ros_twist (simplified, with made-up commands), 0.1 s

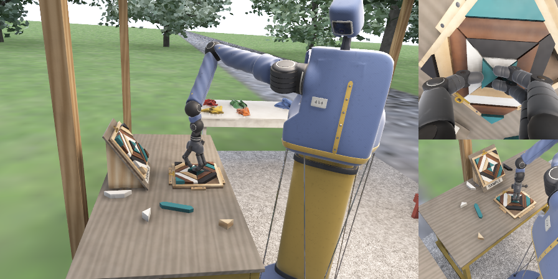R 146 -676 888, 0 -4 -100, 13 99 -4, 16, tips 0 -21 159, 15 18 161, -15 18 160. Base. Camera 1479 119 1659, -83 -44 -35, -49 87 6

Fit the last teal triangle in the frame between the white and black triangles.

twist: {linear: {x: 0.002, y: -0.006, z: -0.013}, angular: {x: 0.00, y: 0.00, z: 0.00}}
gripper: {position: 0.002}
thumb: {thumb_x: 0.000, thumb_y: 0.000, thumb_z: 0.000}
index: {index_x: 0.000, index_y: 0.000, index_z: 0.000}
middle: {middle_x: 0.000, middle_y: 0.000, middle_z: 0.000}
cmd_vel: {linear: {x: 0.000, y: 0.000}, angular: {z: 0.00}}
